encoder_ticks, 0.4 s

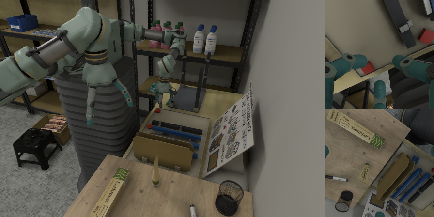R joints 139 82 -106 118 -134 155 64, 308 -440 417, 0 0 -100, 0 100 0, 142, tips 0 -82 147, 71 41 147, -71 41 147. L joints 84 24 -105 119 -129 93 -22, 369 69 123, -5 1 -100, -3 -100 -1, 40, tips 0 28 146, 24 -14 147, -24 -14 146. Torso joints 500. Base. Camera 616 -913 781, -20 80 -57, 97 26 3
3627,2986,845,3395,528,3808,2779,142,0,-82,147,71,41,147,-71,41,147,2999,2323,849,3406,577,3103,1797,40,0,28,146,24,-14,147,-24,-14,146,500,0,0,2048

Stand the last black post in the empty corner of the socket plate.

3626,2985,847,3397,531,3807,2784,142,0,-82,147,71,41,147,-71,41,147,2932,2215,824,3341,497,3084,1873,41,0,28,146,24,-14,147,-24,-14,146,500,0,0,2048
